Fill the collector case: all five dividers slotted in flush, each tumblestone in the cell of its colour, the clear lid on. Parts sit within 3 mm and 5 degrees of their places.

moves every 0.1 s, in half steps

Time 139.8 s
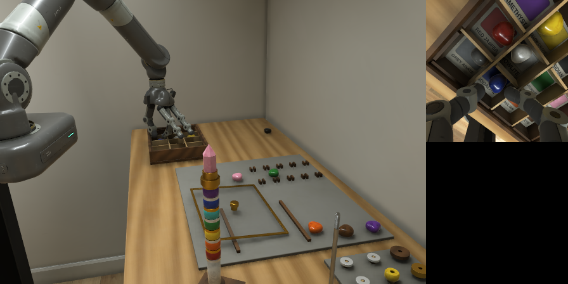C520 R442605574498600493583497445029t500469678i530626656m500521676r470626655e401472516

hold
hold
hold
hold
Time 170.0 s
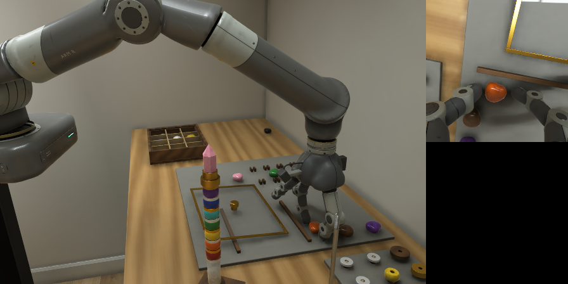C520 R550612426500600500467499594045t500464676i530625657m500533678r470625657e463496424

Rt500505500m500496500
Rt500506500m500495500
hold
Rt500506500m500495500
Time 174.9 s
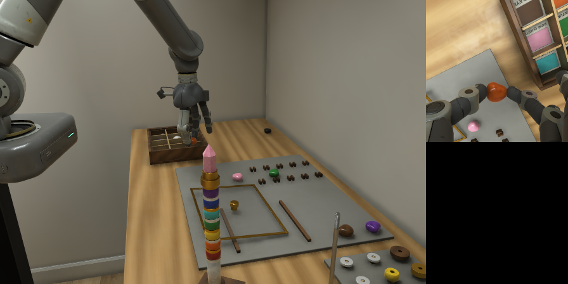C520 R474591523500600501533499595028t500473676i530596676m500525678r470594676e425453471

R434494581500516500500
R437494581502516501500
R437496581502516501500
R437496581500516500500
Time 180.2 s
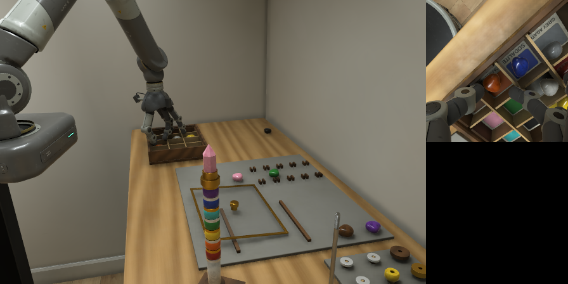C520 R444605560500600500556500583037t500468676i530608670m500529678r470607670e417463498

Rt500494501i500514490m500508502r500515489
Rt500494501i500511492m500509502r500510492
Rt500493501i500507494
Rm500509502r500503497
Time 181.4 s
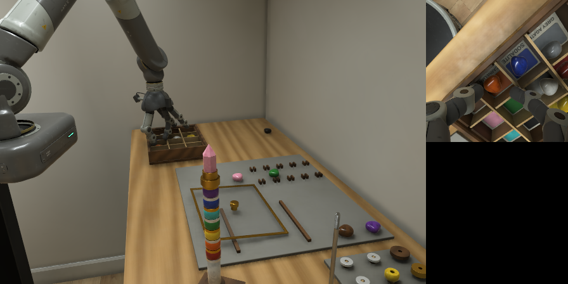C520 R443604560500600500556500583039t500467675i530622659m500530678r470625657e417463498

Rt500492501
Rt500492502m500512502
hold
hold
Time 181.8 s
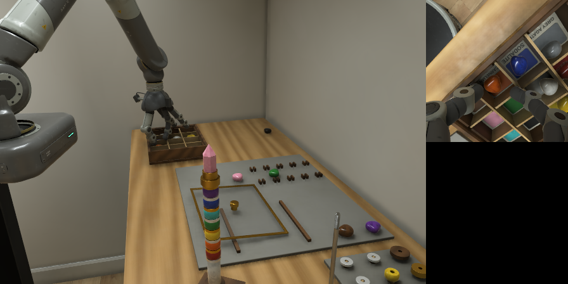C520 R443604560500600500556500583040t500467676i530622659m500530678r470625657e417463498

hold
Rm500512503
Rm500513503
hold
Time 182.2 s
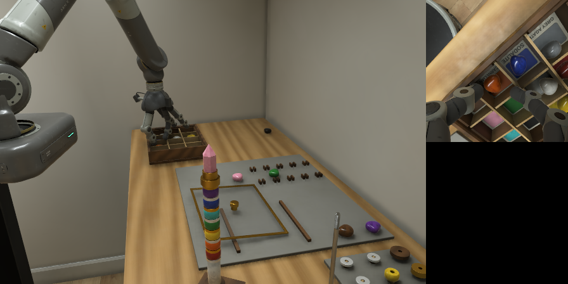C520 R443604560500600500556499583040t500467676i530622659m500530678r470625657e417463498

R502496497t500498501i500503498m500503501
R506474492t500503499i500501499m500495499r500498502
R519458476500498500500t500508498i500497503m500488497r500493506
R542456453500496500500t500509497i500493506m500486496r500493506
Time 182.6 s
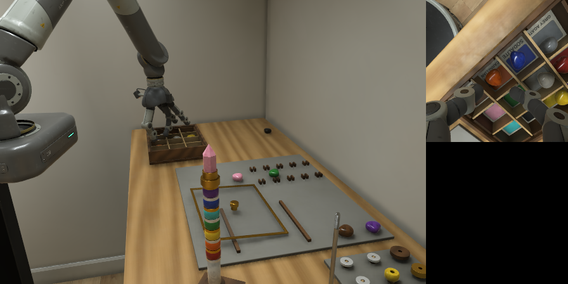C520 R445600559500600500556499583039t500467676i530623658m500530678r470624658e416460494

R562468431500496500500t500501501i500502498m500501501r500502498
R571482422500496500500t500498501m500505502
R570492419
R572496421498496499500
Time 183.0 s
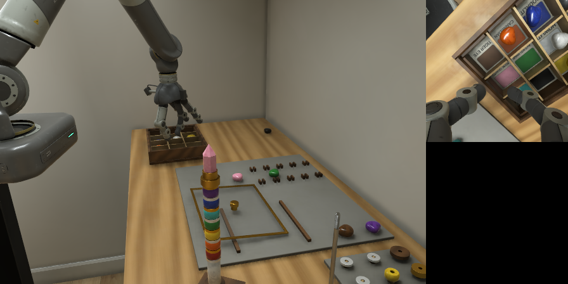C520 R460594541501600501553499585033t500471676i530624658m500527678r470624658e420455483

R573500419498494499500
R571502418
R570500419500496500500
R572500421498496499500
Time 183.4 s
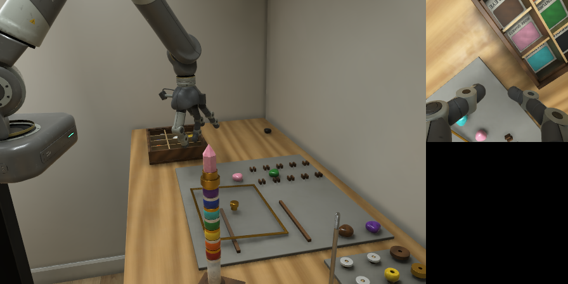C520 R474594525501600500550499587034t500470676i530624657m500527678r470624657e426455474

R572500421498496499500
R572502421498496499500
R571502418498496499500
R573500419500496500500
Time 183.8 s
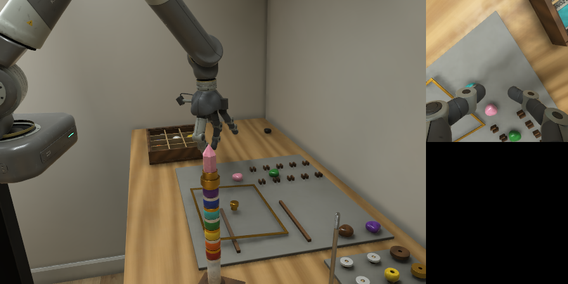C520 R492595505501600500546500589034t500470676i530624657m500527678r470624657e432457465

R570500419500496500500
R570500419498496499500
R572500421499496497500
R572502421499496497500
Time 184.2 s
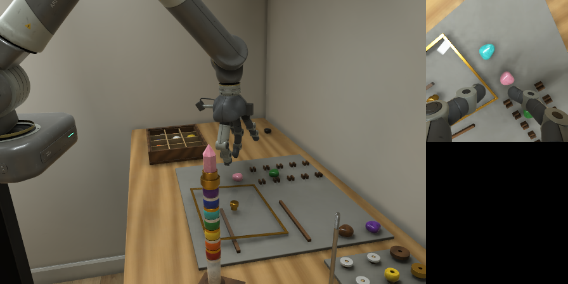C520 R508595487502600500543500590034t500470676i530624657m500527678r470624657e439461457

R573502419498496499500
R571500418500496500500
R570500419501496498500
R572500421499496497500
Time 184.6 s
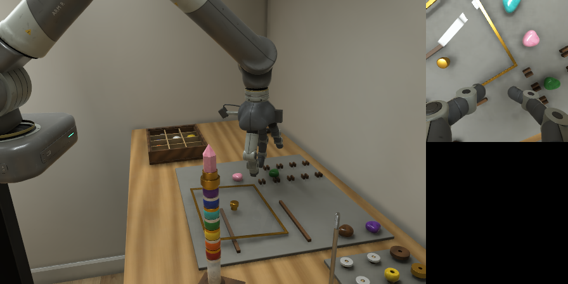C520 R524595469502600500540499592034t500470676i530624657m500527678r470624657e446467448

R572500421498496499500
R573502419498496499500
R571502418499496497500
R570500419499496497500
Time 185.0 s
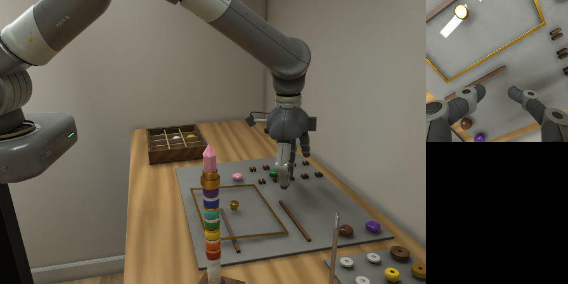C520 R540595451502600499537500593034t500470676i530624657m500527678r470624657e454476440

R572500421499496497500
R572504421501496498500
R571508422500496500500
R567510424498496499500
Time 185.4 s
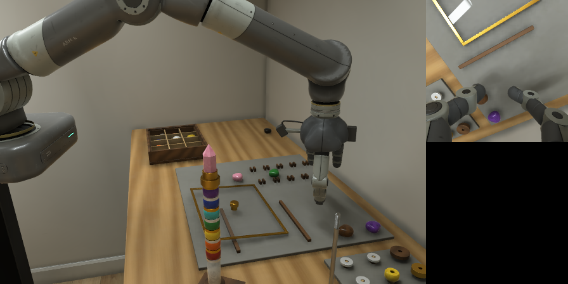C520 R556596432502600500534499594034t500470676i530624657m500527678r470624657e462492433

R559514436499496497500
R542520453
R524522473
R511512491
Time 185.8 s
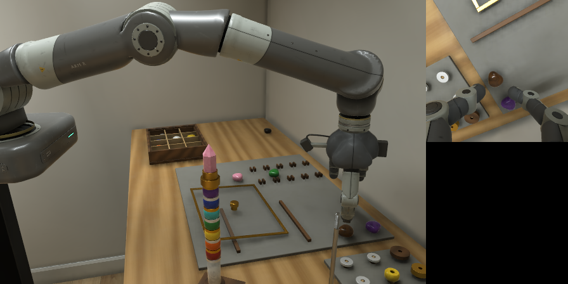C520 R566600422503600500532499595034t500470676i530624657m500527678r470624657e468508430

R503502499
hold
hold
hold
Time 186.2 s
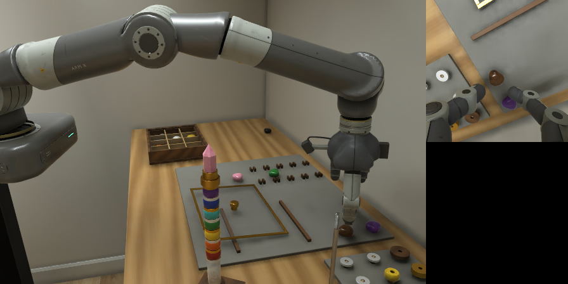C520 R566600422503600500532499595034t500470676i530624657m500527678r470624657e468509430

R500506500498492499500t500498500m500502500
R502516501498484499500t500496500m500505500
R503534499500482500500
R503548499500484500500
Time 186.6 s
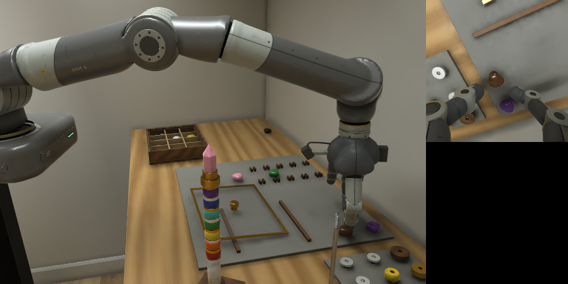C520 R566604422504600499523500597040t500467676i530624657m500531678r470624657e468511430

R500548500
R500534500
R500518500
hold
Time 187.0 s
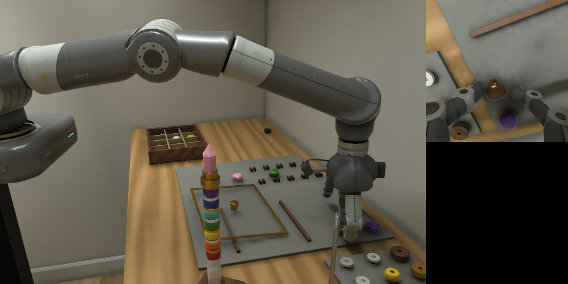C520 R566612422503600500520500598042t500466676i530624657m500532678r470624657e469515429

R500500500
hold
Rt500504501i500502498m500498501r500502498
hold
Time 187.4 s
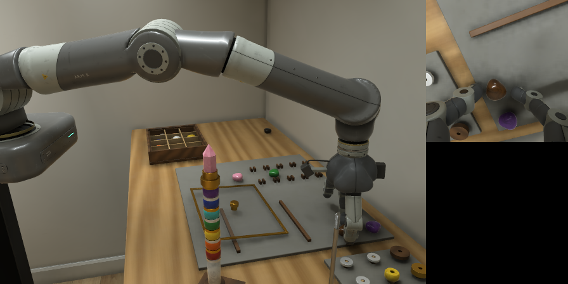C520 R566612422504600500520500598042t500467676i530625657m500532678r470625657e469515429

Rt500504501
Rt500506500m500498501
Rt500506500m500498501
Rt500507499
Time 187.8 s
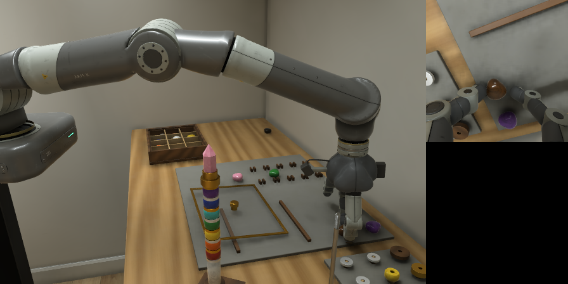C520 R566612422504600500520500598035t500473676i530626655m500530680r470626655e469515429

Rt500504499
Rt500502499
Rm500499500
Rt500499500
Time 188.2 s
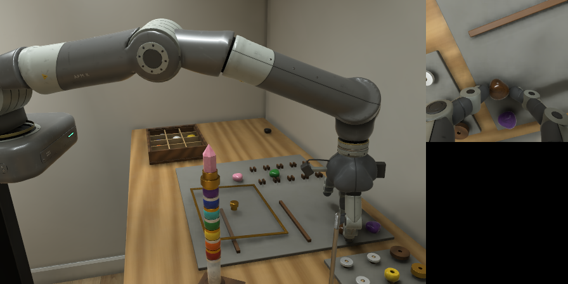C520 R566612422504600500520499598030t500476676i530626655m500530680r470626655e469515429

hold
hold
hold
hold
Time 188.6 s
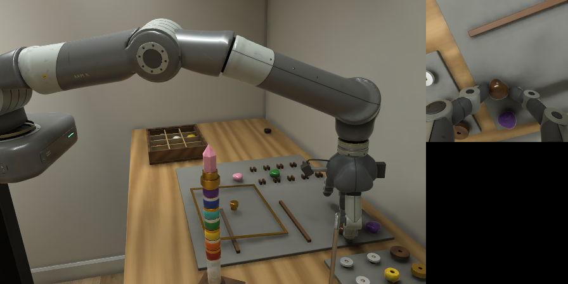C520 R566612422504600500520499598031t500475676i530626655m500529680r470626655e469515429

hold
hold
Rt500502500m500496500
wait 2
Rt500502500
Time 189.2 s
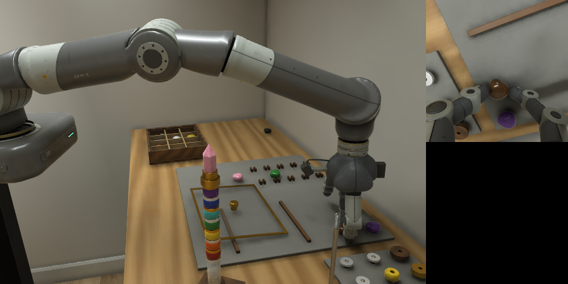C520 R566612422504600500520499598029t500476676i530626655m500528680r470626655e469515429

Rt500503500
Rt500504500
Rt500505500
hold
Rt500504499
Rt500503498
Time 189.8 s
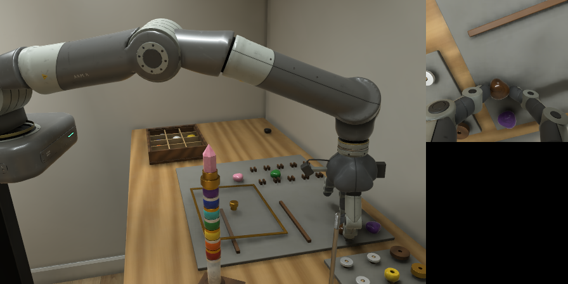C520 R566612422504600500520500598027t500478677i530626655m500528680r470626655e469515429

Rt500500498
Rt500498498
hold
Rt500499499
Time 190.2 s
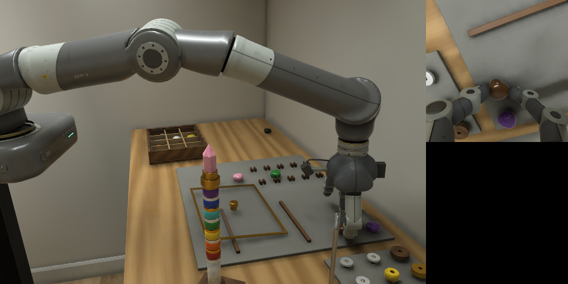C520 R566612422504600500520499598028t500476675i530626655m500528680r470626655e469515429

Rt500500501
Rt500502501
Rt500503501
hold
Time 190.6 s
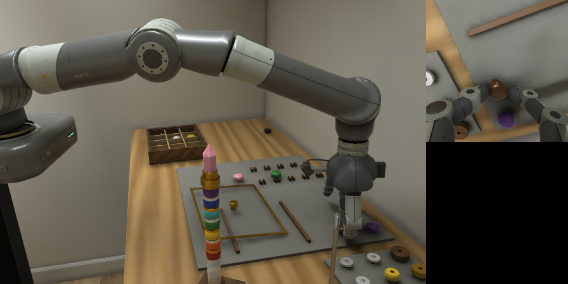C520 R566612422504600500520499598028t500476676i530626655m500527680r470626655e469515429

R500502500t500504500
R500496500t500504500
R500488500t500505499
R500478500
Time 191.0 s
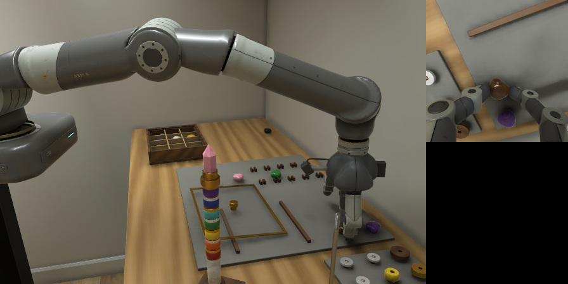C520 R566611422504600500520500598027t500478677i530626655m500528680r470626655e469514429

R500474500t500503498
R500482500t500501498
Rt500499498
Rt500498499
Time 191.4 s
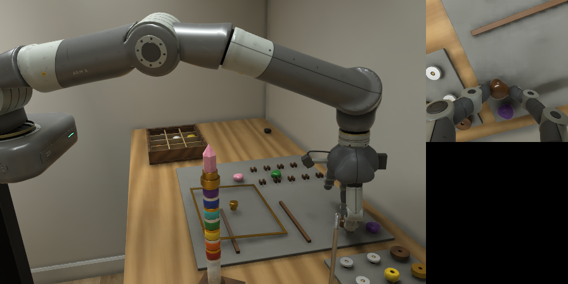C520 R566607422504600499520500598028t500478675i530626655m500529680r470626655e469512429

hold
Rt500498501m500494498
Rt500498502
Rm500495499
